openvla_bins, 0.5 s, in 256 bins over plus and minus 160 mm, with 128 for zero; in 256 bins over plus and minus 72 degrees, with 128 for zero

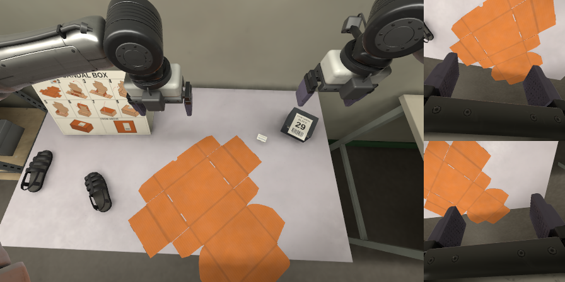R 250 -98 398, 0 36 93, 100 0 0, 94. L -104 -78 407, 0 36 93, 100 0 0, 94. Base. Head 0 69. Camera 804, 0 -36 -93

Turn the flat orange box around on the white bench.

128 128 128 128 128 128 255 128 128 128 128 128 128 255 125 61 149 128 128
